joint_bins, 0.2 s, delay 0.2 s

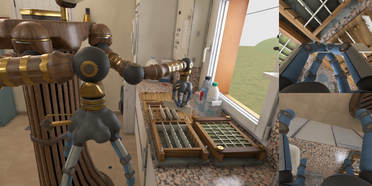R joints 74 95 -82 106 97 -96 -57, 615 -469 323, 0 0 -100, 0 100 0, 195, tips 0 -110 179, 109 0 179, 0 109 179, -109 0 179. L joints -36 84 90 108 -84 -92 -38, 641 386 185, 0 1 -100, -84 -55 0, 6, tips 0 13 179, 13 1 178, -1 -13 179, -13 -1 179. Torso joints 431. Base. Camera 895 -788 697, -41 84 -35, 89 45 4

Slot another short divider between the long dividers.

128 129 129 128 129 128 128 255 128 128 128 128 128 128 128 128 128 128 128 128 113 129 133 126 129 134 197 0 128 128 128 128 128 128 128 128 128 128 128 128 126 128 128 128
